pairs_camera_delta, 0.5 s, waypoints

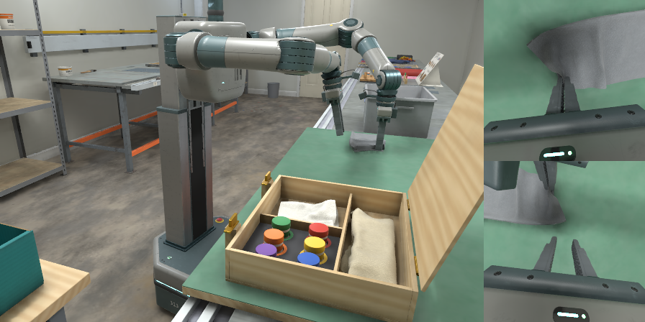R 375 -115 1385, 22 94 26, -34 33 -88, 35. L 533 -56 1414, 1 92 39, 34 -37 86, 3. Base. Camera 447, 1 -94 -35

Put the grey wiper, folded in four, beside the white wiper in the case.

R: position x=+27 y=-3 z=+5 rotation rx=+0.5 ry=-9.6 rz=+1.6 | L: position x=+2 y=-1 z=+1 rotation rx=+1.3 ry=-4.2 rz=+7.8 grip=-3 | base forward=+0 left=+0 turn_left=+0.0
